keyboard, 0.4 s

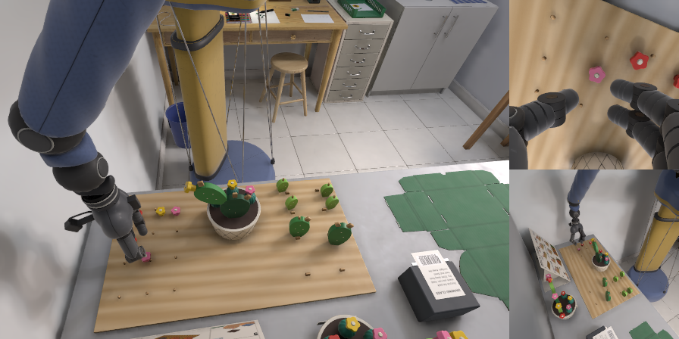R -250 625 316, 8 100 2, -42 2 91, 32, tips 0 -28 176, 15 26 178, -15 26 178. Base. Camera 740, 3 75 66, 100 -4 0

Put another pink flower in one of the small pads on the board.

> a3 f44 s3 k1 q2 j3
